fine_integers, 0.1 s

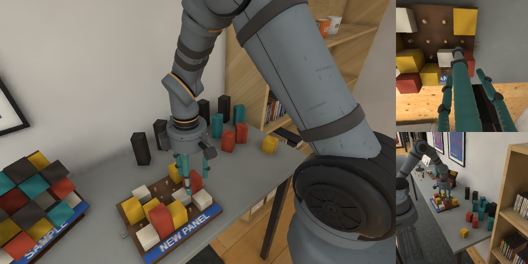R 445 163 89, 0 0 -100, 67 -74 0, 72. Base. Camera 89 398 557, 65 -49 -57, -63 -77 -5
44501,16305,8901,29324,11256,74,7231,0,0,0

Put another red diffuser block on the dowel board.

44501,16305,9401,29315,11270,76,7230,-14,3,2
